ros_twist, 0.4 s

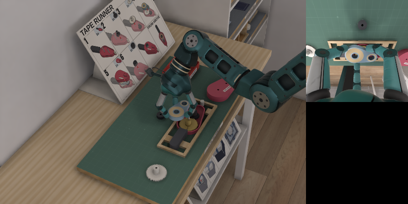R 526 61 100, -1 0 -100, -24 -97 0, 54, tips 0 -35 152, 30 17 152, -32 19 153. Camera -172 821 1098, 53 -50 -68, -71 -70 -3

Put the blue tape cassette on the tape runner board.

twist: {linear: {x: 0.107, y: 0.167, z: -0.013}, angular: {x: 0.01, y: 0.02, z: -0.60}}
gripper: {position: 0.039}
thumb: {thumb_x: 0.000, thumb_y: 0.000, thumb_z: 0.000}
index: {index_x: 0.001, index_y: 0.003, index_z: 0.001}
middle: {middle_x: -0.001, middle_y: -0.003, middle_z: -0.002}
